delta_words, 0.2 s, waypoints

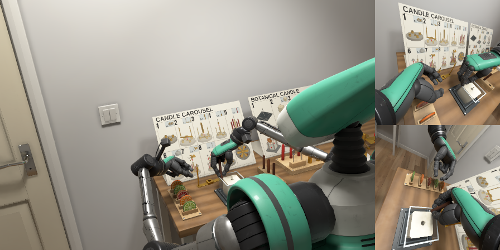R 77 609 1059, -6 100 -6, -99 -5 11, 1, tips 15 39 124, 24 57 125, 6 52 125, -10 42 60, -21 40 54. L -46 583 1032, 76 64 11, 14 0 -99, 16, tips 15 -31 124, 24 -62 125, 6 -62 125, -10 -40 66, -21 -39 60. Base. Camera 1561, -3 35 93, 100 9 0

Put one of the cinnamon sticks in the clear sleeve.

R right 0 close 1t500502500i499499500m500500500r500500500l500500500 L right 0 open 1t500500500i500500500m500500500r500500500l500500500 B500500500
